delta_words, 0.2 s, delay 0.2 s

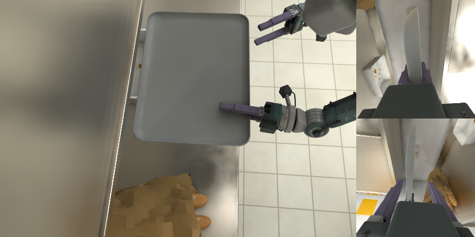R 188 806 605, -91 0 -42, -1 100 0, 56. L 68 790 366, -98 -1 19, 1 -100 -2, 18. Camera 2055, -6 92 40, 100 6 0

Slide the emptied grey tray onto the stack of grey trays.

R right 0 tipaway 0 L right 40 down 13 away 35 tipaway 1 close 6
